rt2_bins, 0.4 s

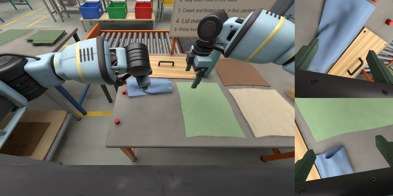R 577 -205 141, -1 0 -100, -100 1 1, 110. L 578 27 124, 53 -1 -85, 80 33 50, 88. Base. Head 0 53. Camera 197 0 477, 60 0 -80, 0 -100 0

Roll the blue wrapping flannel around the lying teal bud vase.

0 128 128 128 128 128 128 0 131 130 129 154 130 89 50 128 128 128 128 128
